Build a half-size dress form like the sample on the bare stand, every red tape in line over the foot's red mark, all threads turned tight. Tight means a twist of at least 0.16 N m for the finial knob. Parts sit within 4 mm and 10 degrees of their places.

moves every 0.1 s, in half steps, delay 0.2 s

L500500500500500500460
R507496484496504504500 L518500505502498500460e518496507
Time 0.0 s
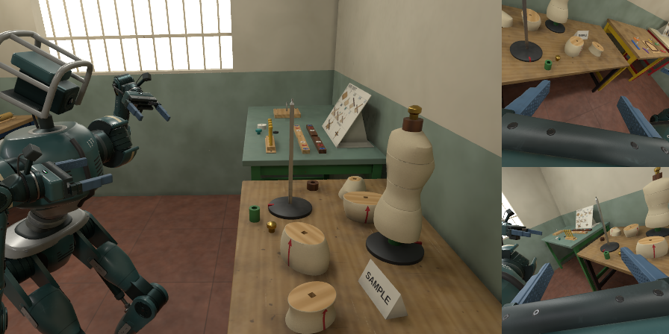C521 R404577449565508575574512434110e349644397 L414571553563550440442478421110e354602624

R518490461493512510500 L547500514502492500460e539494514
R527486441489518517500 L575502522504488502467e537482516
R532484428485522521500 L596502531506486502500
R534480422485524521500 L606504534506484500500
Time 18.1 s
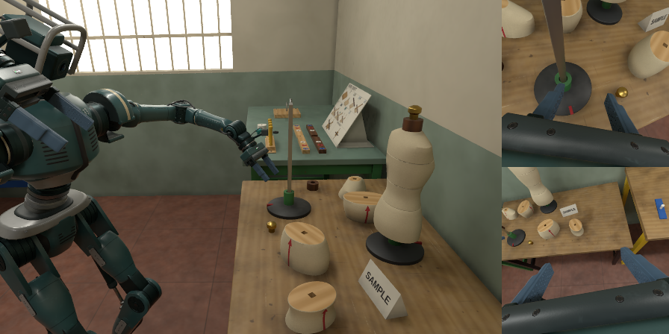C521 R429537385570571506509500400110e351561373 L515619545557575466449501414066e426577611

L458410456507508514500
L462420460507508514500
L470438470507506510500
L481460479504504506500
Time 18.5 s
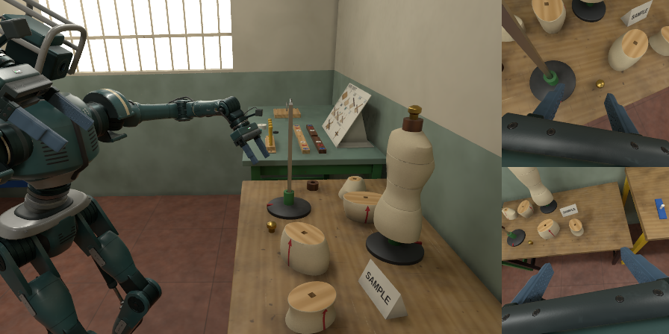C521 R429537385570571506509500400110e351561373 L505600537548582468444500417066e430575607

L491482490
L500496498500500502500
L500500500
hold
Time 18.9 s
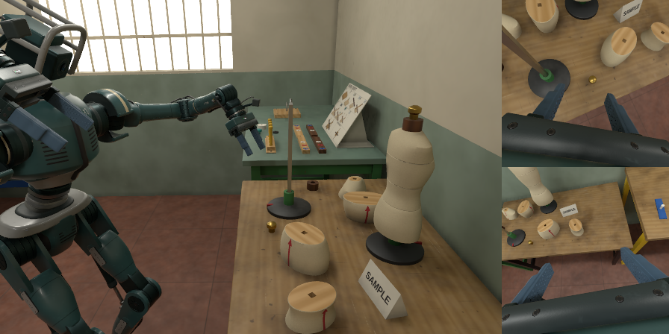C521 R429537385570571506509500400110e351561373 L502595534545584469443500418066e433574605

B501499502
B505497508
B511495518
B518492529
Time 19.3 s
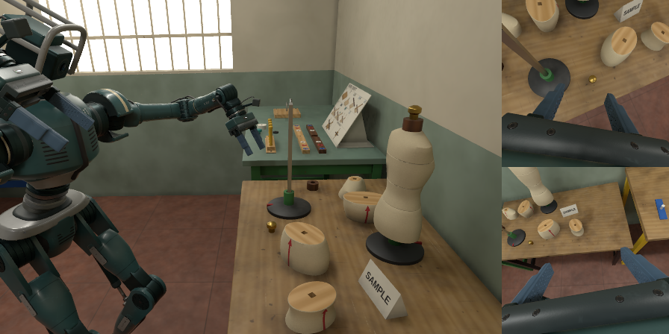C521 R430537385570571507510500400110e352561372 L502594535545584469443500418066e432574605

B524489539
B529486548
B534484555
B538483562
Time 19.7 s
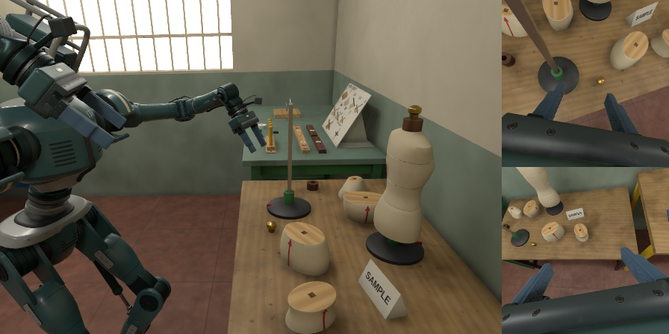C521 R450537387569571515521500402110e374561366 L505594545548584475453500412066e428574606

B542482568
B545481573
B547480576
B548479578
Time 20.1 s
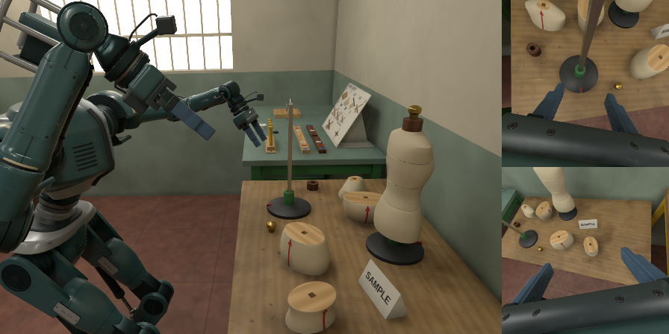C521 R486537398564571529541500409110e416561362 L507594563553584485472500404066e419574607

B549479579
B548479578
B547480576
B544481572
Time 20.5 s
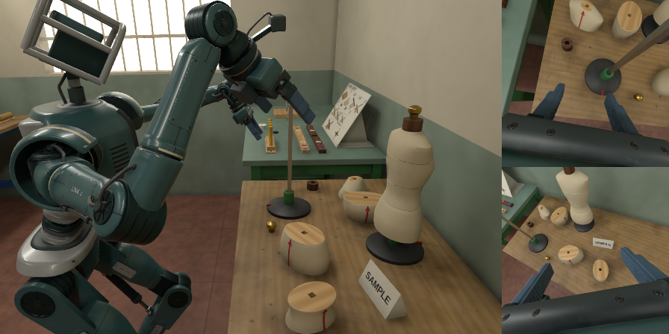C521 R528537422554571545564500423110e464561367 L505595587555584500499500400066e408574606

B541482567
B538483561
L500500500 B533485555
B528487547
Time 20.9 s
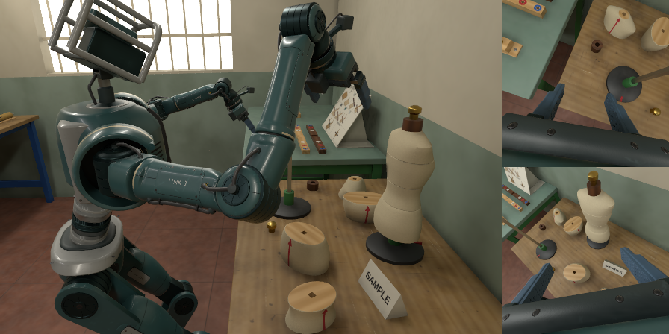C521 R552537444545571554576500436110e504561381 L499595602554584509517500401066e400574603

B522490537
B517492527
B511495518
hold
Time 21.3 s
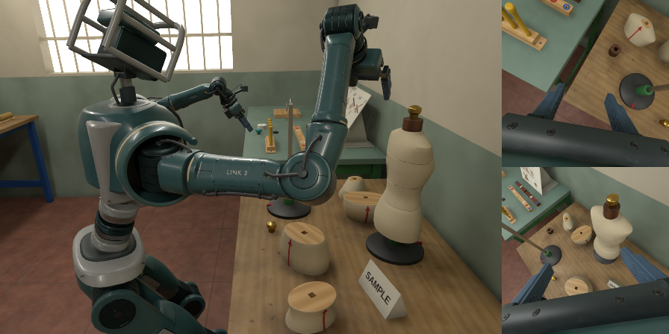C521 R566537462538571559584500446110e525561393 L494595612552584516529500404066e395574601

hold
hold
hold
hold
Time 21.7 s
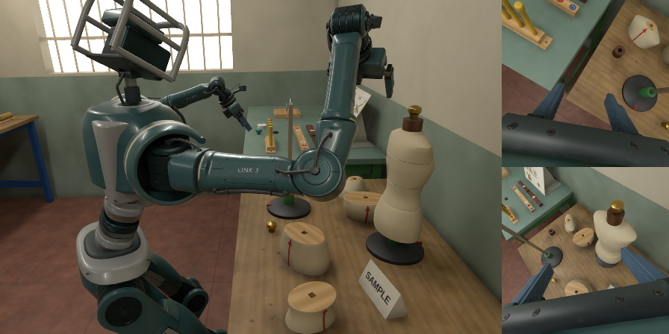C521 R566537463538571559584500446110e527561394 L493595612552584516530500404066e395574601

hold
hold
E493500
E471500
E439501
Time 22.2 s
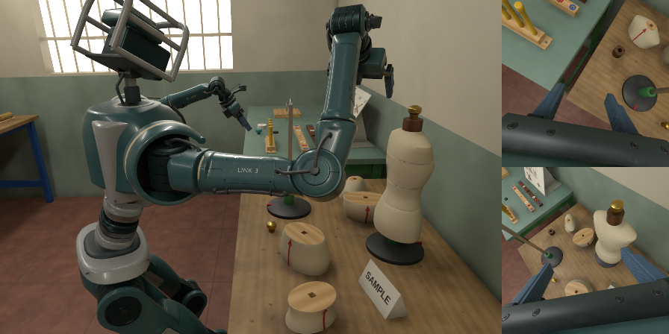C521 R566537463538571559584500446110e527561394 L493595612552584516530500405066e395574601

E409502
E393502
E396502
E418501
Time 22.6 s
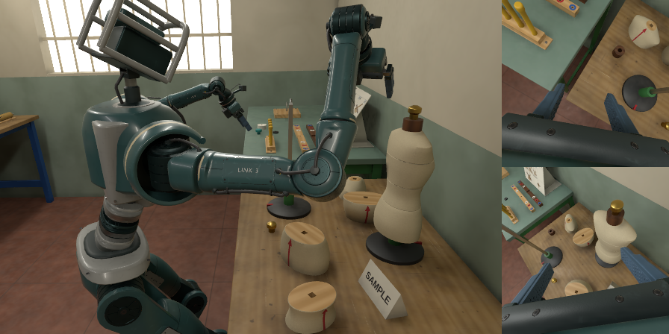C521 R566537463538571559584500446110e527561394 L493595612552584516530500405066e395574601

E451500
hold
hold
hold
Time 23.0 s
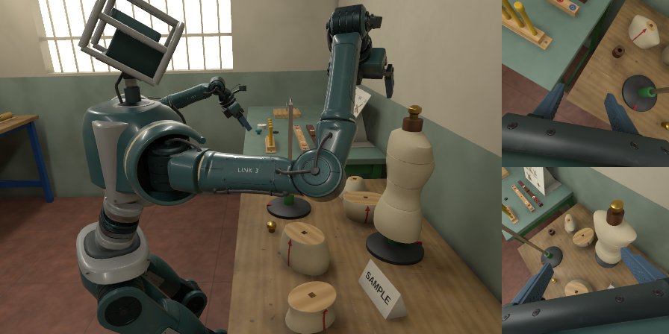C521 R566537463538571559584500446110e527561394 L493595612552584516530500405066e395574601

hold
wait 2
R491526502502490500500
R483556504502478500500
R479580503502470500500
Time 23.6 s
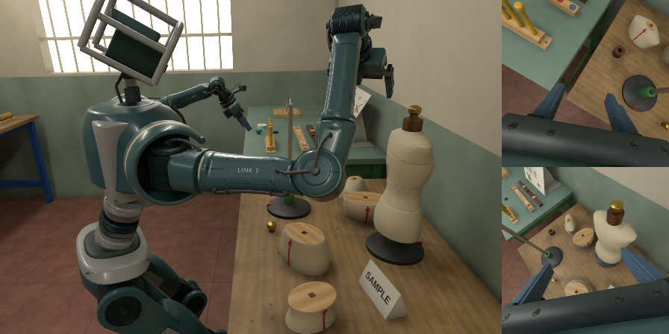C521 R566538463538571560585500447110e527562393 L493595613552584516530500405066e395574601

R474592504504466499500
R472598504504464501500
R470598503504462501500
R470598503504462501500
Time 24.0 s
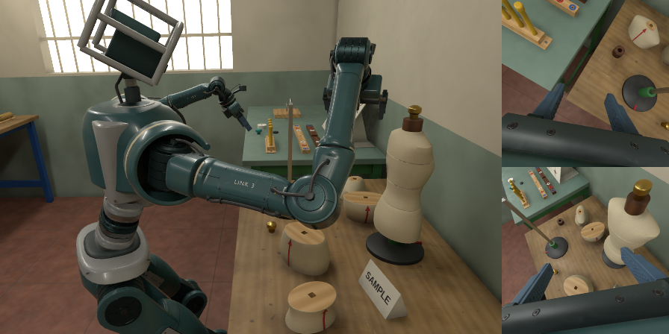C521 R560556464523569568595500468110e522575383 L493595612552584516530500404066e395574601

R471598501502464500500
R471598501502464500500
R470598503504462501500
R470598503504462499500
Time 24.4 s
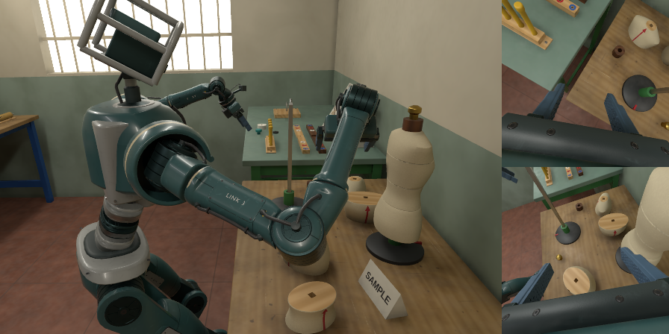C521 R554578465502568573600501496110e514584376 L493595612552584516530500404066e395574601

R471598501502462499500
R471598501502462500500
R469600501502464500500
R469598499502464500500
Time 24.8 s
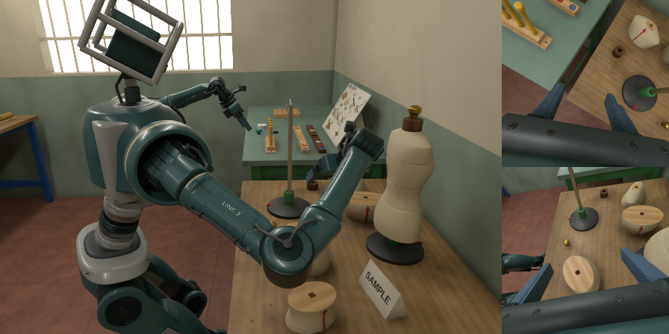C521 R547599465481566573597501525110e511592375 L493595612552584516530500404066e395574601

R471592499502464500500
R477574501502472500500
R484552500500480498500
R490528500500488498500
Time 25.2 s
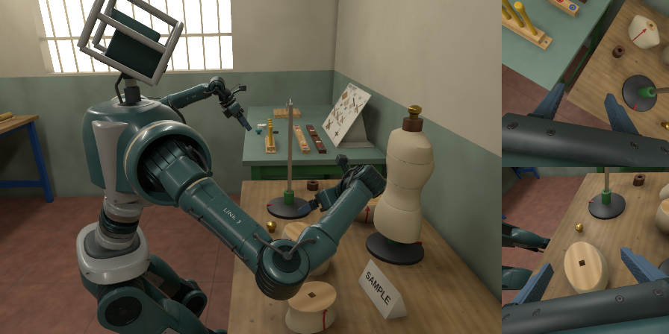C521 R541620465462564566587501550110e509600379 L493595612552584516530500405066e395574601

R496510499
hold
hold
R494524507
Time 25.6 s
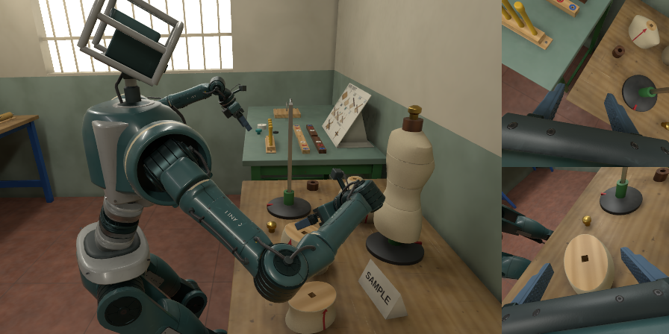C521 R539625465457564564583500556110e509602379 L493595612552584516530500405066e395574601

R486548515
R483556521498502501500
R483552521
R480542522500500500500
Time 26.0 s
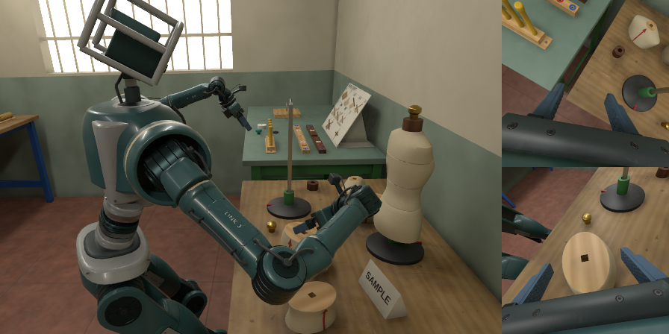C521 R537632467457564564583500556110e507605380 L493595612552584516530500405066e395574601

R482530522
R490514514
hold
R500500500
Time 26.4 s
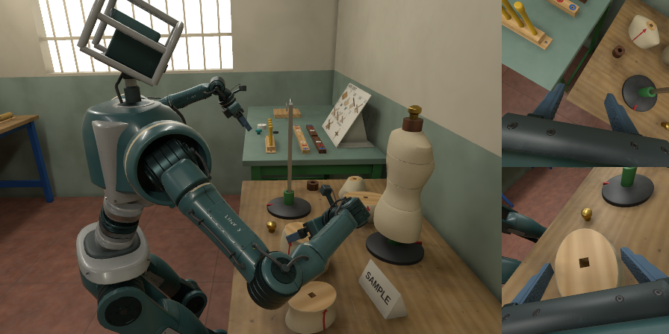C521 R533640472457564564583500555110e506608382 L493595612552584516530500405066e395574601

R500500500500500500460
R500500500500500500460
R500500500500500500460
R500500500500500500490
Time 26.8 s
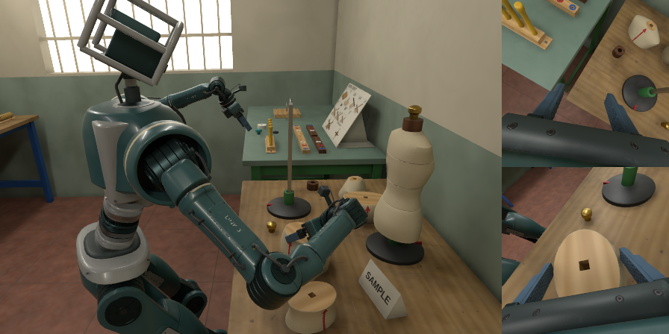C521 R533640472458564564583500555106e506608382 L493595612552584516530500405066e395574601

R500500500500500500490
R500500500500500500490
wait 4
R500472500
R500442502500502500500
R498414508500506498500
R496398516500508500500
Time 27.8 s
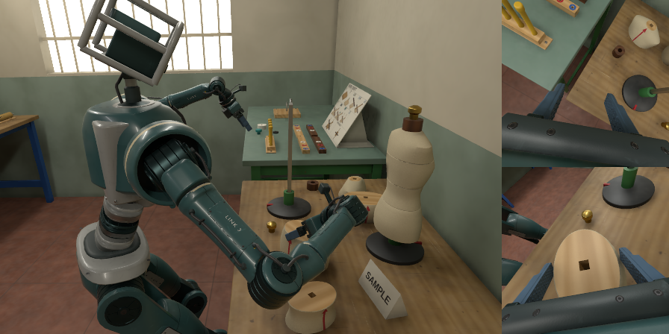C521 R533634472458565564584501555106e507606382 L493595612552584516530500405066e395574601

R492392523502512500500
R489396530502516500500e519482509
R485398536502516500500
R482400541502516500500
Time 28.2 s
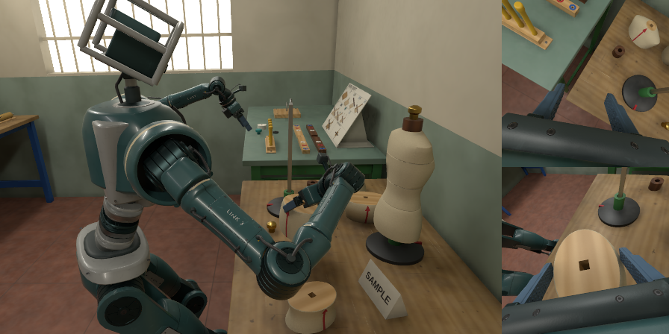C521 R531612477464565567588500547106e511601382 L493595612552584516530500405066e395574601

R479402544500516500500
R476404548500516500500
R476406548502518500500
R476406548502518500500
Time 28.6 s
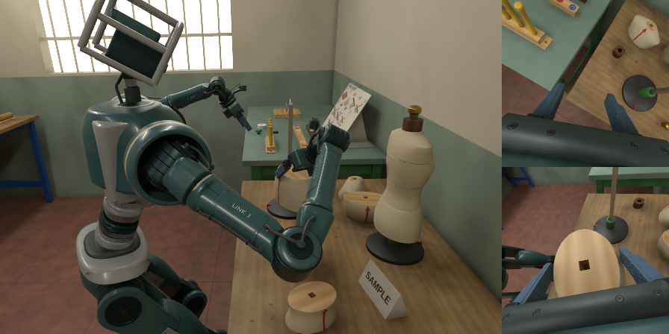C521 R526588488474565571594500534106e519595389 L493595612552584516530500405066e395574601

R476406548500516500500
R476406548500516500500
R476406548502516500500
R476406548502516499500
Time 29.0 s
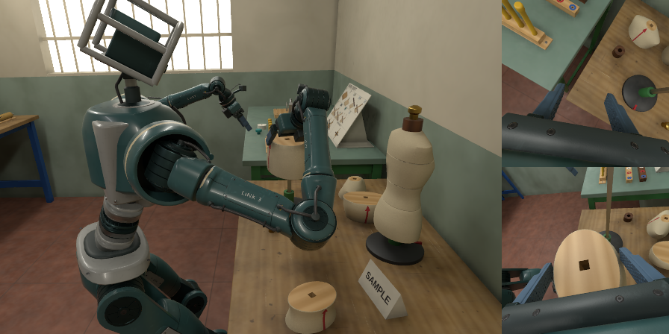C521 R522571497482565574597501523106e527585402 L493595613552584516530500405066e395574601

R476406548500516498500
R476406548500518500500
R473408551502518500500
R471412553502516500500
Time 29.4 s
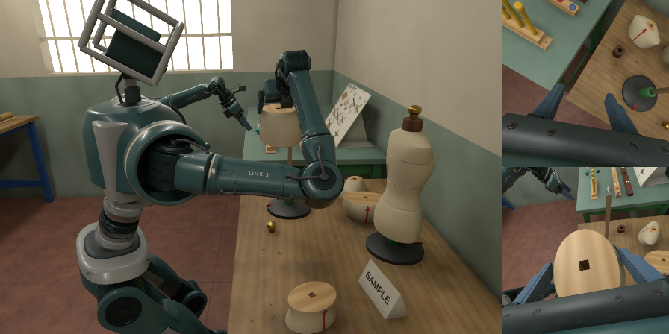C521 R517550507492565575599500510106e533569417 L493595613552584516530500405066e395574601

R470418557500516498500
R472426557500516498500
R474442547502512500500
R482460533502508500500
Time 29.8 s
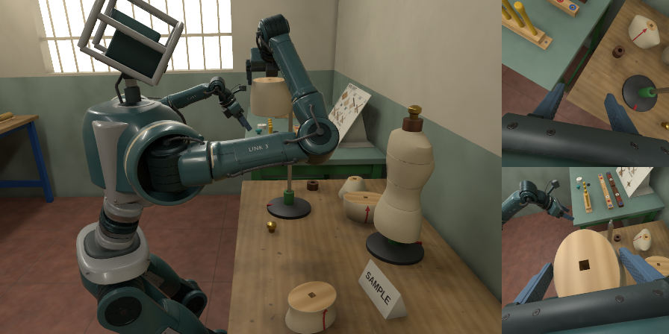C521 R511532520502565576600500498106e531551433 L493595613552584516530500405066e395574601

R492480517500506498500
hold
hold
hold
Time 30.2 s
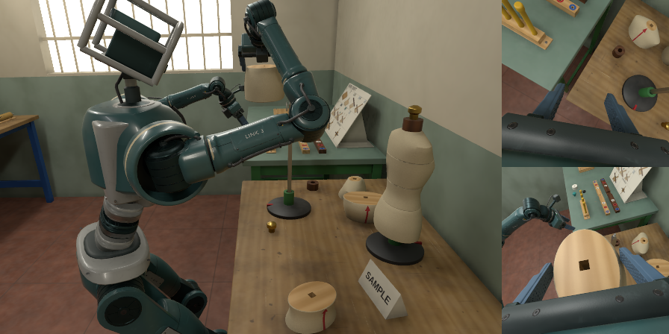C521 R508527525505565576600500493106e529545438 L493595613552584516530500405066e395574601

hold
R516500518
R536500539
R551502560
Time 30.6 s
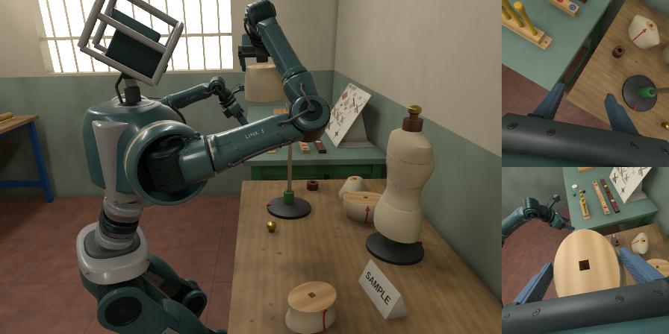C521 R510527526505565576600500493106e529546438 L493595612552584516530500405066e395574601

R559502570502500500500
R565502573
R565502573502500500500
R556502565
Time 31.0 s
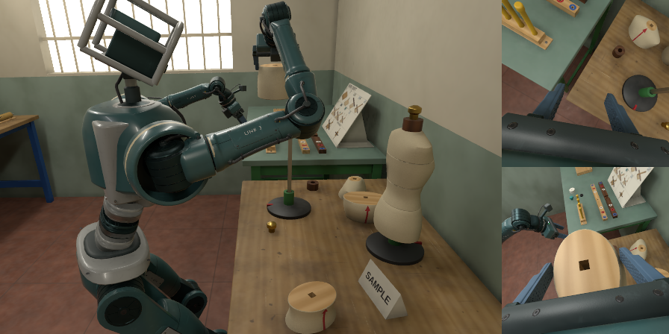C521 R522528541504565576600500494106e526545447 L493595613552584516530500405066e395574601

R545506552
R527510531
R513516515
R505512503
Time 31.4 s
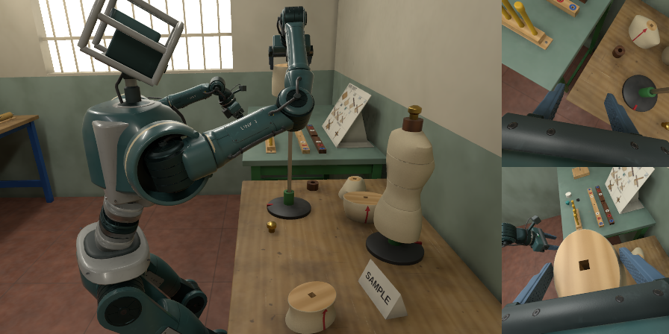C521 R532530552504564576600501494106e522544455 L493595613552584516530500405066e395574601

hold
hold
hold
R500498500
hold
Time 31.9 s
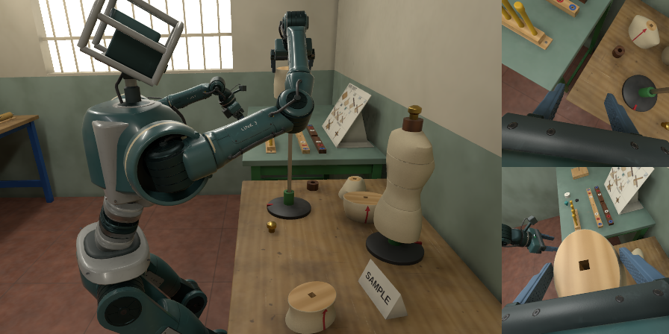C521 R533532553504564577600501494106e523545455 L493595613552584516530500405066e395574601

R500502500
R502506499
R502508499
R500508500500498500500
R498508500
R498508500
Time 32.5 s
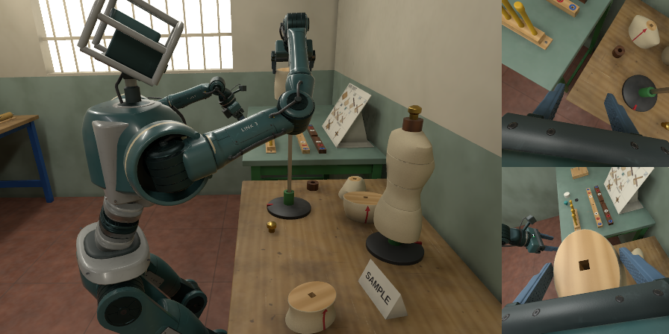C521 R534533553504564577600501494106e523546454 L493595612552584516530500405066e395574601

R500508498
R500508498
R500508500
R498508500e502514500
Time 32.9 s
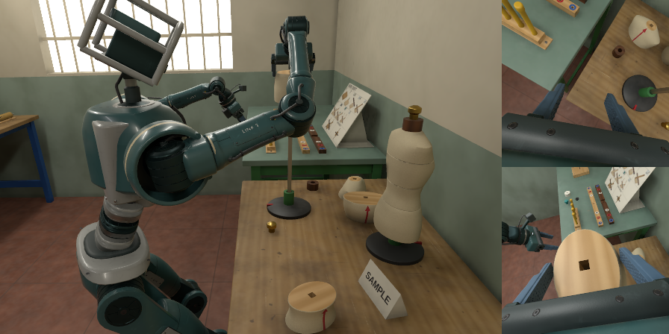C521 R534536553504564577600501495106e524548454 L493595613552584516530500405066e395574601

R500508500
R500508500
R500510500
R499508498
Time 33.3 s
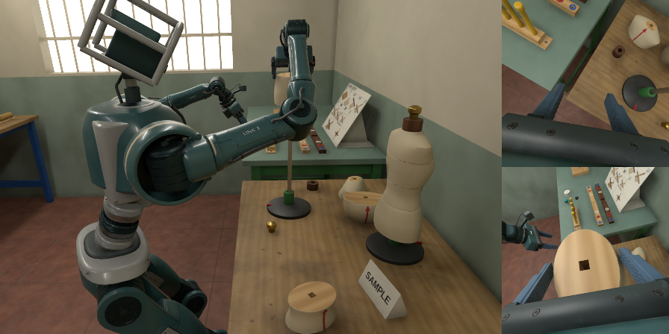C521 R534538553504564577600501495106e525550454 L493595613552584516530500405066e395574601

R499504498
R500500498
hold
hold
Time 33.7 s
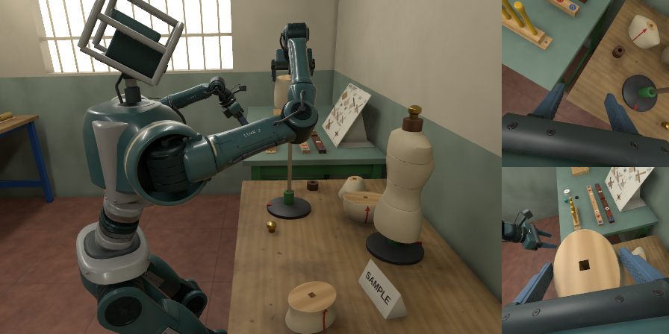C521 R533539553504564577600501495106e525551453 L493595613552584516530500405066e395574601

R500524500
R500552500
R500574498
R500582498
R500586500
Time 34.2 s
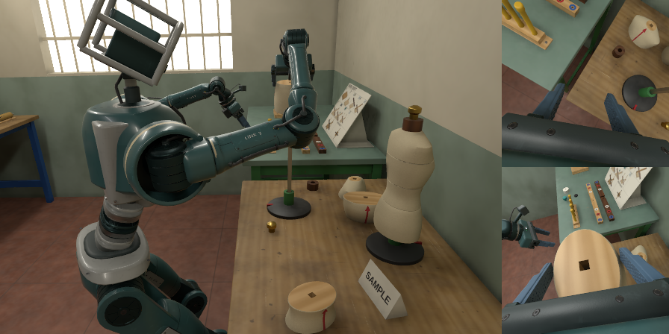C521 R533547553504564577600501494106e527558451 L493595613552584516530500404066e395574601

R500586500
R500586500
R500584498
R500586498
